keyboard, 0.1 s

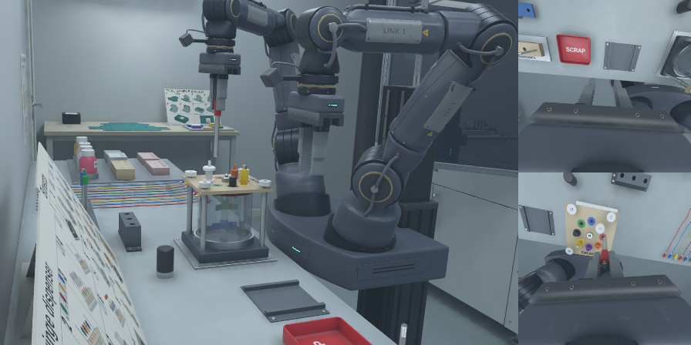R -94 83 1224, -1 100 0, -61 0 79, 16. L 95 152 851, 0 100 0, -38 0 92, 34. Base. Camera 432, 1 19 98, 100 -5 0

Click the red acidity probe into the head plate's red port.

R> d2 f9 x15
